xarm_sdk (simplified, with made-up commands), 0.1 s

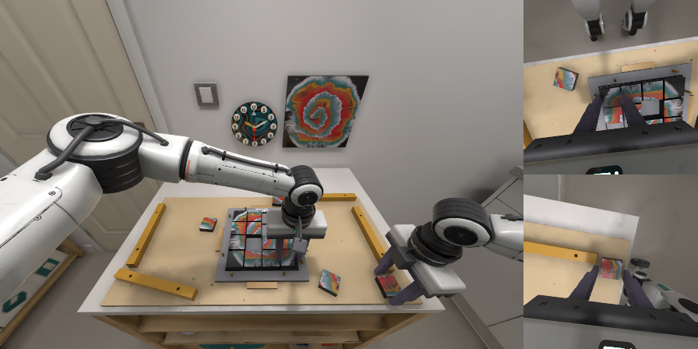R 334 -321 875, 0 0 -100, -100 -3 0, 58. L 400 -75 894, 0 0 -100, -1 100 0, 45. Base. Head 0 38. Camera 156 0 1369, 79 0 -61, 0 -100 0
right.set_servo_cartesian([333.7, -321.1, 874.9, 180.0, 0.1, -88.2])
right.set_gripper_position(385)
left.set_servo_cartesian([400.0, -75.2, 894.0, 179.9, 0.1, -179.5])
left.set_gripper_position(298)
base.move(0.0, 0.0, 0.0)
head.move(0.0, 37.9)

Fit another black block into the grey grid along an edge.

right.set_servo_cartesian([333.8, -321.0, 875.2, 180.0, 0.1, -88.2])
right.set_gripper_position(282)
left.set_servo_cartesian([400.3, -75.1, 894.4, 179.9, 0.0, -179.5])
left.set_gripper_position(398)
head.move(-0.1, 38.0)
